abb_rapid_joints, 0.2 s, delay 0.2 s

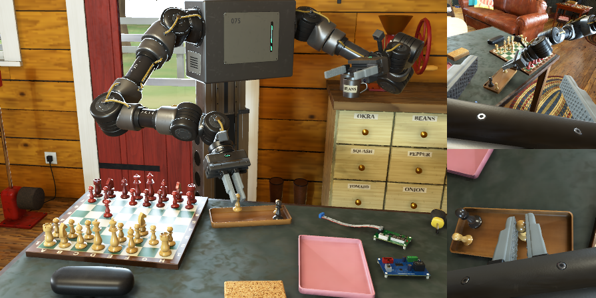R joints 33 46 -52 110 -24 -64 -92, 601 -298 63, 76 -5 -65, -7 -100 0, 12. L joints 51 38 -34 109 -55 19 -122, 518 77 330, 5 -98 -17, -99 -3 -12, 110. Torso joints 757. Camera 1528 -791 534, -85 42 -31, 44 90 0
T_ROB_R: MoveAbsJ [33.2,45.9,-51.6,110.0,-24.4,-63.7,-92.0], vmax, fine, tool0;
T_ROB_R: g_MoveTo 12.1;
T_ROB_L: MoveAbsJ [51.0,38.1,-34.2,108.8,-54.8,19.5,-121.8], vmax, fine, tool0;
T_ROB_L: g_MoveTo 110.0;
Set_torso [757.4];

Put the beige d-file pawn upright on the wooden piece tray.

T_ROB_R: MoveAbsJ [33.1,46.0,-54.7,108.2,-18.0,-62.3,-95.8], vmax, fine, tool0;
T_ROB_R: g_MoveTo 0.1;
